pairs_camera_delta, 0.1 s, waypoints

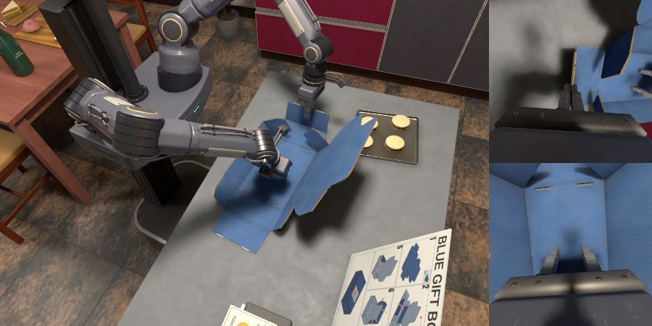R 101 27 1090, 27 32 91, 86 35 -37, 45. L 211 -161 1166, -1 74 67, -52 57 -64, 2. Base. Camera 1759, -10 -60 -79

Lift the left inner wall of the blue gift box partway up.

R: position x=+1 y=+6 z=+11 rotation rx=+0.4 ry=+0.1 rz=-0.1 grip=+1 | L: position x=-4 y=-8 z=-18 rotation rx=-0.1 ry=+0.0 rz=-0.1 grip=-2 | base forward=+0 left=+0 turn_left=+0.0
